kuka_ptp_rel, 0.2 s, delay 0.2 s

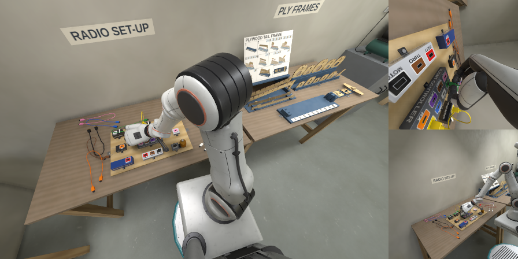R joints -31 15 134 -41 -37 -17, 513 362 47, 67 16 -73, -19 98 4, 0, tips 23 52 154, 26 81 156, 9 64 89, -14 60 80, -31 60 72. Torso joints 508. Base. Camera 11 139 715, 57 -15 -81, -25 -97 0

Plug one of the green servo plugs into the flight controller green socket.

PTP_REL {A1 -0.22, A2 -0.37, A3 0.04, A4 -0.19, A5 0.34, A6 0.24}
SET_thumb({thumb_x -2.9, thumb_y -14.1, thumb_z 6.1})
SET_index({index_x -2.0, index_y 13.0, index_z 5.1})
